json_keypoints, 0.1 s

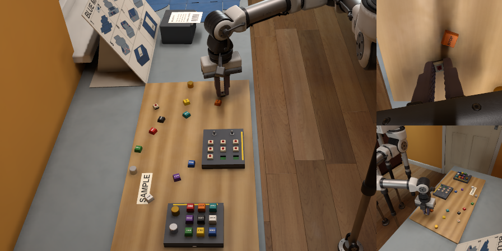R 600 -227 31, 0 0 -100, 98 22 0, 14. Base. Camera 570 855 885, 10 -73 -67, -99 -5 -9
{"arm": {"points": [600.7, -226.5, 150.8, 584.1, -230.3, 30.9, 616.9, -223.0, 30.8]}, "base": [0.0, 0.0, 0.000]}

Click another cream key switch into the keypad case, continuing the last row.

{"arm": {"points": [600.7, -226.5, 154.9, 590.7, -228.8, 34.9, 610.2, -224.5, 34.8]}, "base": [0.0, -0.2, 0.000]}
